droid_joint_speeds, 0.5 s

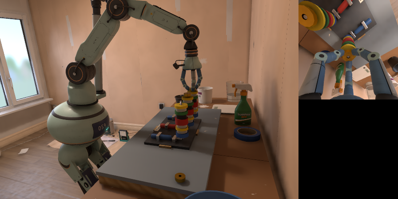R joints -12 28 83 -2 60 -96, 531 118 996, 0 1 -100, -32 95 1, 24, tips 0 -20 146, 18 8 146, -16 12 146. Torso joints 263. Base. Camera 713 -818 1196, -39 88 -25, 92 38 -8

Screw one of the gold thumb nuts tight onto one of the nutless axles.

[0.00, -0.01, 0.01, 0.00, -0.01, 2.12, 0.94, 0.000, 0.008, -0.007, -0.010, -0.005, -0.012, 0.009, -0.006, -0.012, 0.000, 0.000, 0.000, 0.000]
